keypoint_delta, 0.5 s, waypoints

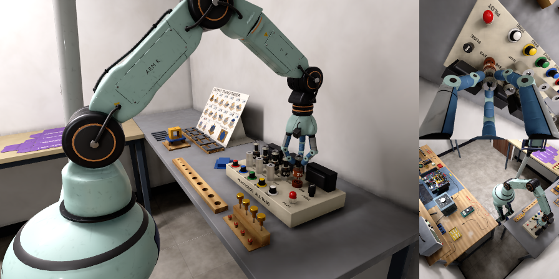R 270 343 737, 0 100 -1, -55 1 84, 23, tips 0 -18 146, 17 10 146, -18 10 146. Base. Camera 493, -2 33 94, 100 5 0

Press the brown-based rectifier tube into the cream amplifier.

R500510499493501512509500488t500515493i481489489m520489489 B501500500
